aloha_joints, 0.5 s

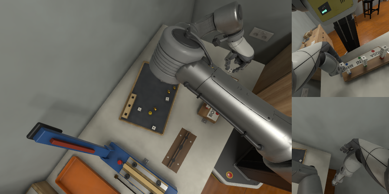R joints 108 49 -65 87 -100 92 -118, 624 -42 461, 0 0 -100, 100 0 0, 104, tips 9 -10 133, 25 112 135, 7 113 135, -11 113 131. L joints 97 32 -105 95 -39 69 80, 407 -10 149, -5 13 -99, 95 31 0, 4, tips 16 -35 134, 17 -63 136, 7 -48 70, -11 -46 62. Torso joints 707. Camera 331 442 778, 34 -12 -93, -63 -77 -13
[1.700, 0.560, -1.837, 1.660, -0.687, 1.208, 1.389, 0.04, 0.016, -0.035, 0.134, 0.017, -0.063, 0.136, 0.007, -0.048, 0.070, -0.011, -0.046, 0.062, 1.879, 0.848, -1.127, 1.525, -1.745, 1.610, -2.067, 1.00, 0.009, -0.010, 0.133, 0.025, 0.112, 0.135, 0.007, 0.113, 0.135, -0.011, 0.113, 0.131, 0.707]

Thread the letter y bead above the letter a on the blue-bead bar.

[1.687, 0.553, -1.844, 1.653, -0.696, 1.199, 1.384, 0.00, 0.017, -0.043, 0.132, 0.018, -0.056, 0.133, 0.007, -0.048, 0.070, -0.011, -0.046, 0.062, 1.879, 0.848, -1.127, 1.525, -1.745, 1.610, -2.066, 1.00, 0.009, -0.010, 0.133, 0.025, 0.112, 0.135, 0.007, 0.113, 0.135, -0.011, 0.113, 0.131, 0.707]
